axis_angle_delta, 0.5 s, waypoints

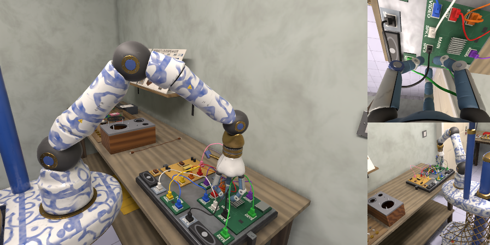R 483 -274 143, 0 0 -100, 94 -35 1, 22, tips 0 -19 147, 17 10 147, -16 10 147. Base. Camera 17 -637 588, 57 75 -33, 80 -60 2

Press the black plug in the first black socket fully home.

position: 0.0 0.1 -3.0; rotation: -0.35 -0.87 -0.35 0.2; gripper: 2.2; thumb: 0.0 0.0 0.0; index: 0.0 0.0 0.0; middle: 0.0 0.0 0.0
base: 0.0 0.0 0.0
